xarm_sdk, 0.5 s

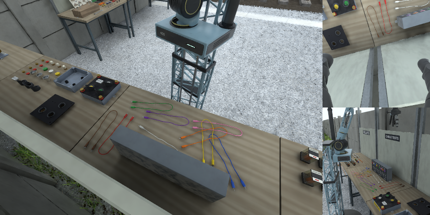R 701 -105 826, 0 0 -100, 1 100 0, 150, tips 0 -88 176, 30 125 157, 0 86 179, -30 125 157. Camera 778 549 855, -43 -46 -78, -71 71 -3
arm.set_servo_cartesian([701.0, -104.8, 826.5, 179.9, 0.1, 179.1])
arm.set_gripper_position(839)
arm.move_thumb(0.0, -88.1, 176.4)
arm.move_index(30.3, 124.7, 156.8)
arm.move_middle(0.0, 85.5, 178.6)
arm.move_ring(-30.3, 124.7, 156.8)

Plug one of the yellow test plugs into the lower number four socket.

arm.set_servo_cartesian([650.7, -30.0, 740.1, 176.0, 3.7, 161.3])
arm.set_gripper_position(651)
arm.move_thumb(0.0, -72.2, 176.2)
arm.move_index(30.3, 124.8, 156.6)
arm.move_middle(0.0, 65.3, 178.3)
arm.move_ring(-30.3, 124.8, 156.6)
